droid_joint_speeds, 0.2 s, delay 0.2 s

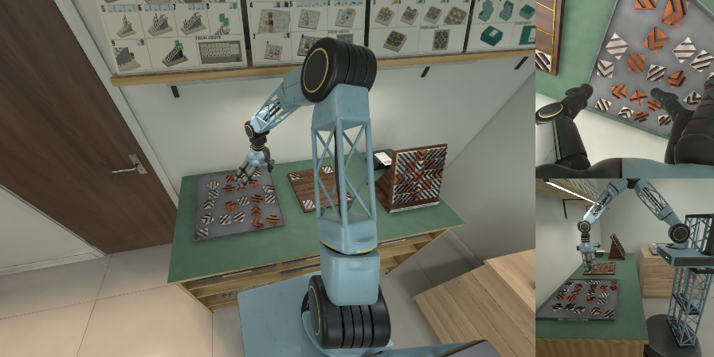R joints 13 40 23 102 -21 43 -90, 727 50 178, -1 0 -100, -37 93 0, 100, tips 0 -67 176, 30 125 157, 0 56 178, -30 125 157. Torso joints 649. Base. Head -14 47. Camera 17 184 920, 66 -17 -73, -24 -97 0

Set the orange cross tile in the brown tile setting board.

[-0.20, 0.36, 0.02, -0.39, -0.16, 0.07, -0.18, 0.54, 0.000, 0.024, -0.001, 0.000, 0.000, 0.000, 0.000, -0.030, 0.000, 0.000, 0.000, 0.000, 0.000, 0.000, 0.000, 0.00, 0.00, 0.00]
